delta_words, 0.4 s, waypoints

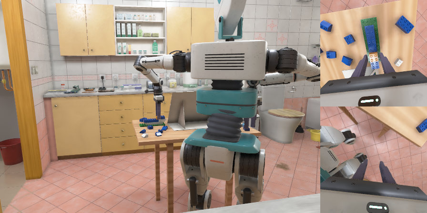R 507 370 1264, 0 100 0, 86 0 51, 46. L -20 412 1687, 0 100 0, -19 0 98, 46. Base. Camera 475, 0 19 98, 100 1 0

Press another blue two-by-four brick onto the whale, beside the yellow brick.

R right 0 L left 19 up 74 away 12 tipaway 0 B500500500
